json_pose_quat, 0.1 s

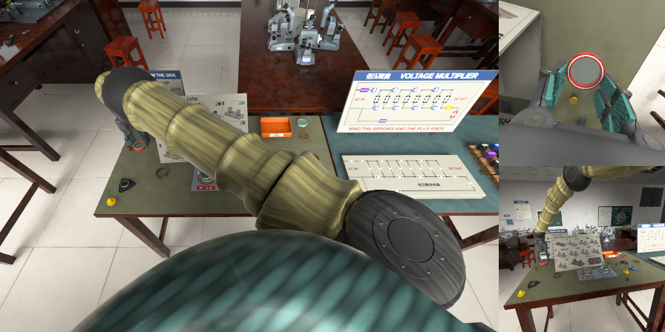R 989 -79 60, 0 0 -100, 61 79 0, 55. Base. Head -38 54. Camera 109 -45 834, 47 -36 -81, -62 -79 0
{"arm": {"position": [0.989, -0.079, 0.060], "rotation": [0.000, 0.323, 0.946, 0.001], "gripper": 0.055}, "base": [0.000, 0.000, 0.000], "head": [-0.663, 0.937]}

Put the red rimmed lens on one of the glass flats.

{"arm": {"position": [0.988, -0.079, 0.115], "rotation": [-0.003, 0.323, 0.946, -0.003], "gripper": 0.046}}
